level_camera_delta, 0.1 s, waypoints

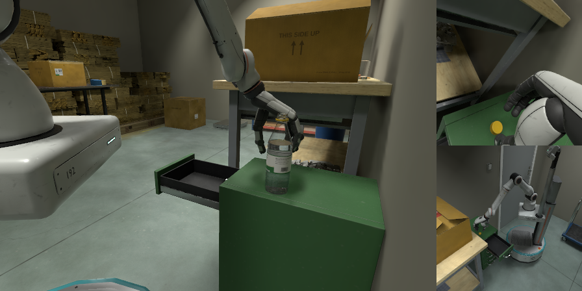R 183 236 740, -1 100 1, 100 1 9, 50, tips 22 31 176, 30 102 178, 6 102 178, -18 103 172, -39 105 155. Camera 931, 0 29 96, 100 0 0

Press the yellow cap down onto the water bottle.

R500515500499500499497t500502500i500498500m500499500r500498500l500499500
